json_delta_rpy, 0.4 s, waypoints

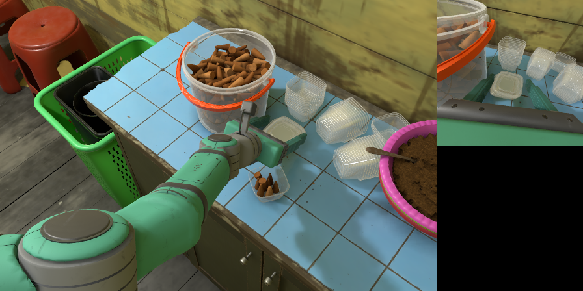R 183 880 41, -7 84 -53, 100 9 0, 90. Camera 537 349 793, -46 42 -79, 73 68 -7

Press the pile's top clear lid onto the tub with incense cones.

{"arm": {"position": {"x": -0.3, "y": 3.2, "z": -4.0}, "rotation": {"roll": 0.1, "pitch": 0.0, "yaw": 0.0}}}
